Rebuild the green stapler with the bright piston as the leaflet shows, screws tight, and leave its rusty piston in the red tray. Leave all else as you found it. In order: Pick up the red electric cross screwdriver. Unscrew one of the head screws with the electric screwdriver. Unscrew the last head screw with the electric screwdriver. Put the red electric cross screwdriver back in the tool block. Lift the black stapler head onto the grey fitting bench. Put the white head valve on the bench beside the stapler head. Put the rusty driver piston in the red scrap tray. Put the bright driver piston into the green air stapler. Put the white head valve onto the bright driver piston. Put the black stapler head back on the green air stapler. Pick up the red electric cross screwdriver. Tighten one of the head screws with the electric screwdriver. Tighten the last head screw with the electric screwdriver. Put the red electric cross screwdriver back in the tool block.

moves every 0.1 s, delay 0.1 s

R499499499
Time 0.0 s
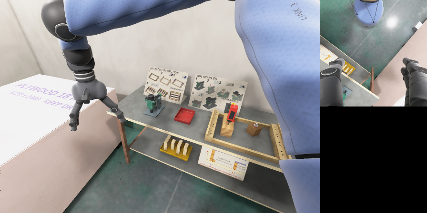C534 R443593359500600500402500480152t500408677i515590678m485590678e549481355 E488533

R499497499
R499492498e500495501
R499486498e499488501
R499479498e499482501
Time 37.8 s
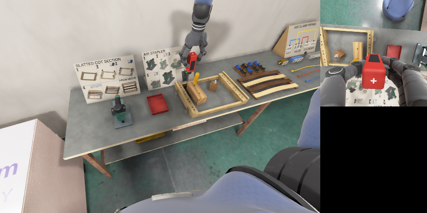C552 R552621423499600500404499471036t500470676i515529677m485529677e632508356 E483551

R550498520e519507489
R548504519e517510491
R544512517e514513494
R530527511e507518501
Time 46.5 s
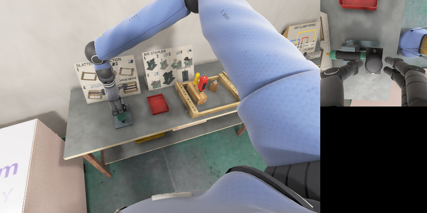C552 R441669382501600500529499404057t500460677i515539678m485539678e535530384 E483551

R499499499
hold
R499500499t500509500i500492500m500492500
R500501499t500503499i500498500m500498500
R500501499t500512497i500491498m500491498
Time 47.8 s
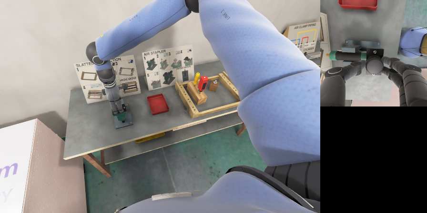C552 R442670382500600500528500404038t500470676i515530677m485531677e536530383 E483551

Rt500520494m500484496
Rt500519494i500486497m500485496
Ri500487497
Rt500518494m500486496
R499498498
R499497498t500517495i500488497m500486497
R499496498
R500495499m500487497
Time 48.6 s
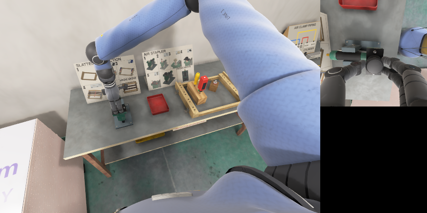C552 R442670382500600500528500404039t500470676i515530678m485531678e536530383 E483551

R500494499
R500494499
R499490498
R499483498t500516495i500489497
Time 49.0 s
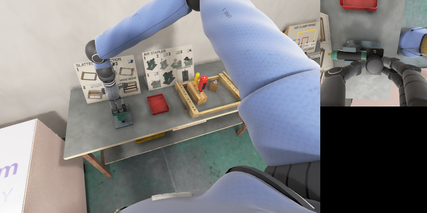C552 R442668382500600500528500404039t500470676i515530678m485531678e536529383 E483551

R497478497
R493478495
R482482488
R469488479e472496494
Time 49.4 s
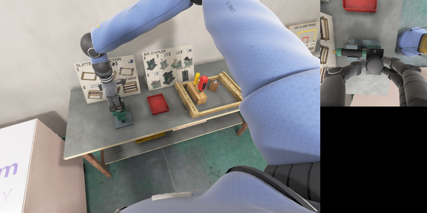C552 R440660381500600500528500404039t500470676i515530678m485531678e536524383 E483551

R459494473e461501492
R454496470e456504490
R454502469e455509489
R456510470e456514489
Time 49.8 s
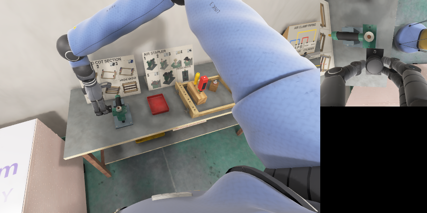C552 R423657370500600500528500404039t500470676i515530678m485531678e522523379 E483551

R463523474e459524490
R471536479e466530492
R480546486
R488551492
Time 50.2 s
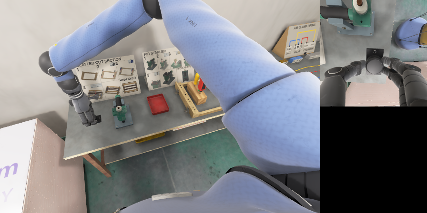C552 R408669361501600500529499404039t500470676i515530678m485531678e504532375 E483551

R494554495
R498554497
R499550498e491537497
R500542499e492531497
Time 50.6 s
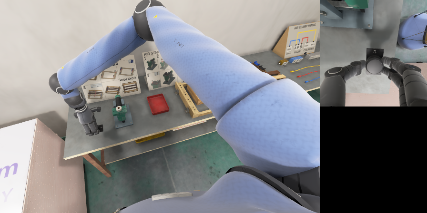C552 R405692359501600499528499404039t500470676i515530678m485531678e497549373 E483551

R501532500e497525498
R501523499e497518498
R500514499
R500507499
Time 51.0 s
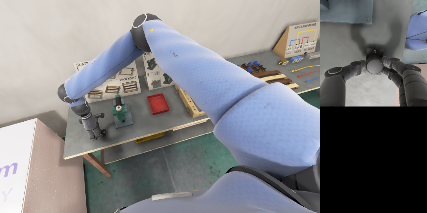C552 R406705359501600500529500404039t500470676i515530678m485531678e495559372 E483551

R500505499
hold
R500499499
hold
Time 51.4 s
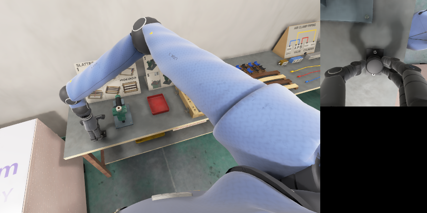C552 R406707359500600500529500404039t500470676i515530678m485531678e494560372 E483551

hold
Rt500511497i500492498m500491498
R500498499t500503499i500498499m500497499
Rt500499500i500501500m500501500
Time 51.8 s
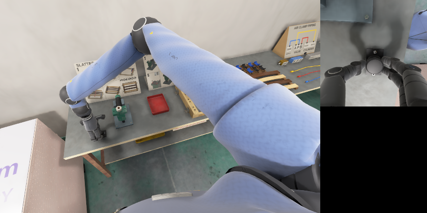C552 R406707359500600500528500404039t500469676i515530678m485531678e494560372 E483551

R500497499t500498500i500502500m500502500
R500491499t500497500i500503500m500503500
R500482499t500496500i500504500m500504500
R500470499t500495500i500504500m500504500
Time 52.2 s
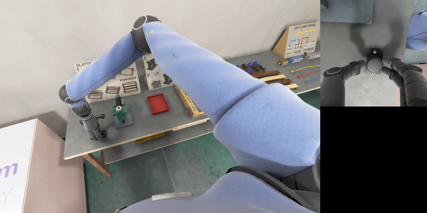C552 R406705359500600500529500404045t500466676i515533678m485534678e495559372 E483551

R500459499i500503500
R500452499e506467503
R500449499i500501500
R502447501t500499500
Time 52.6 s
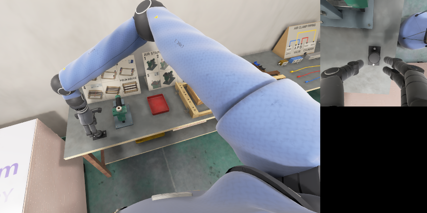C552 R406689359500600500528500404053t500462676i515537678m485537678e498550374 E483551

R506449503t500504500i500496500m500496500
R514452509499500499500m500495500
R522457514t500504500i500496500e527470506
R532469520498500499500t500505499i500496499m500496499e533476508
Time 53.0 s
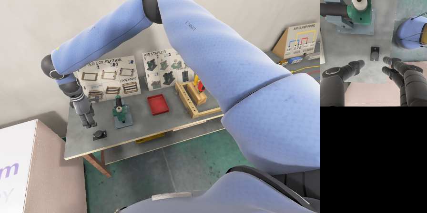C552 R410668362500600500529500404046t500465676i515534678m485534678e504535376 E483551

R538481524t500501500i500499500m500499500
R542491527t500504500i500497500m500496500
R544498527499500499500t500499501i500501501m500500501
R542502527i500501501
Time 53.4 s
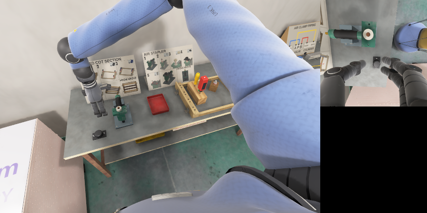C552 R426660372500600499529499404040t500469676i515531677m485530678e521526380 E483551

R538504524499500499500m500502500e533499507
R527510517
R515517509
R506518503
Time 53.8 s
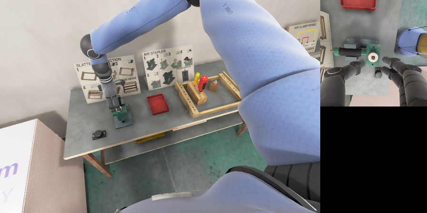C552 R440663381500600497529497404043t500467677i515532678m485532678e535525383 E483551

R501514500
R499509499
R500505499
R500502499
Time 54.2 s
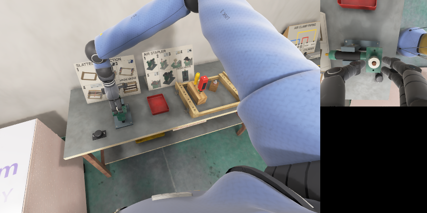C552 R441669382501600497529497404043t500467677i515532678m485532678e535530383 E483551

hold
hold
hold
R500500498t500509500i500491500m500492500
R500502499t500503499i500497499m500498499
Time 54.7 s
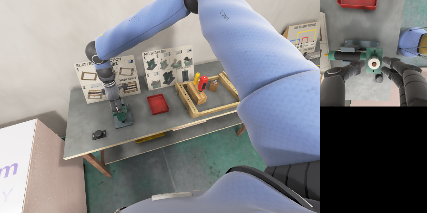C552 R441670382501600497529497404042t500467677i515532678m485532678e535531384 E483551

Rt500511497i500491498m500491498
Rt500505500i500495500m500495500
Rt500503501m500497501
Rt500499501i500500501m500501501
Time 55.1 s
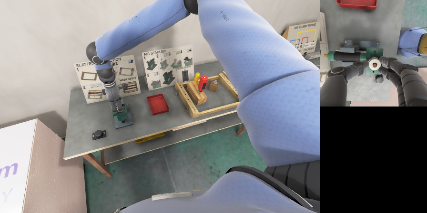C552 R442671382501600497529497404026t500476676i515524678m485525678e535531384 E483551

Rt500509496i500493497m500493497
Rt500519492i500486495m500486495
Rt500514494i500489496m500489496
Rt500513496
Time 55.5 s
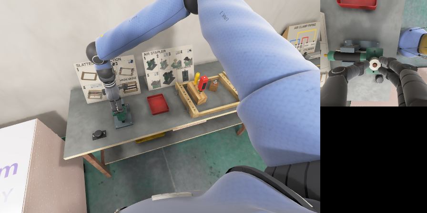C552 R442671382501600497529497404022t500478675i515522677m485523677e535531384 E483551

Rm500490497
Ri500489497
R499498498
R499491498
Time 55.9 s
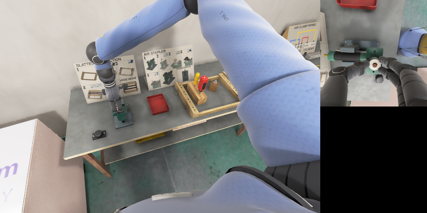C552 R442671382501600497529497404022t500478676i515522677m485523677e535531384 E483551

R499483499t500512496i500491497m500491498
R495479499
R487479498t500511496m500492498
R471484497i500492497e475494494
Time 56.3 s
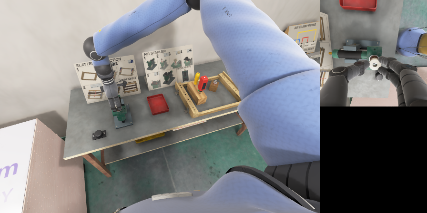C552 R440664382501600497528497404022t500478676i515522677m485523677e536528383 E483551

R457490496t500510496e460498491
R448496496m500493498
R446499496
R448506496m500492498
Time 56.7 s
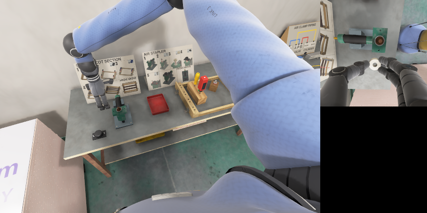C552 R422661381501600497529497404023t500478676i515522677m485523677e521526380 E483551

R451514496t500513495i500490497m500490497
R460528497i500489497
R470540497t500515494i500488496m500488496e465533489
R481548498e473535491
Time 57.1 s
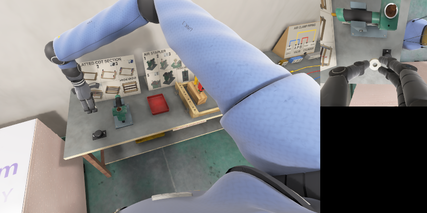C552 R404670381502600497528496404022t500478675i515522677m485523678e502535374 E483551

R489552499t500516494i500487496
R496554499
R499552499
R501546499
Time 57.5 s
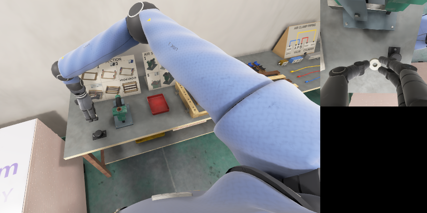C552 R399692380502600497529496404022t500479675i515522677m485523677e493550371 E483551

R501537499
R500527499
R500517499t500514495m500488497
R501510499
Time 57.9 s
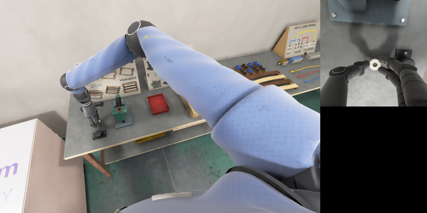C552 R399707380501600497529497404022t500479675i515522678m485523677e490562369 E483551

R501506499
Rt500510496i500492497m500493498
Rt500509497i500493498
Rm500494498
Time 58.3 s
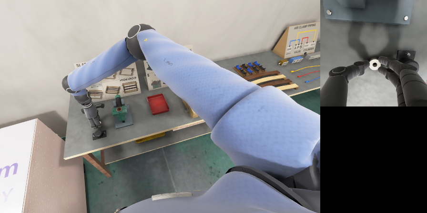C552 R399709380501600497529497404022t500478676i515522678m485523678e490565369 E483551

hold
Rt500507498i500494499m500495499
Rt500502499i500498499m500498499
R500498499t500499500i500501500m500501500
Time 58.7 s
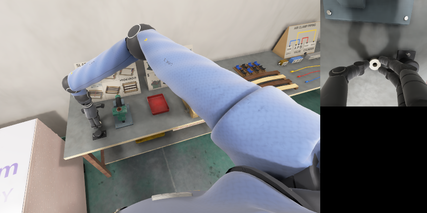C552 R399709380501600497529497404023t500478676i515523678m485524678e490565369 E483551

Rt500498500i500502500m500502500
R500497499t500497500i500503500m500503500
R500491499t500496500i500504500m500504500
R500482499t500493500i500506500m500506500e501489501
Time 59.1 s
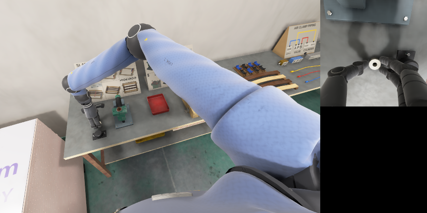C552 R399709380501600497529497404029t500475676i515525678m485526678e490564369 E483551

R500468499t500494500i500505500e503477502
R500457499
R500450499t500498501i500502500
R501448499499498500500
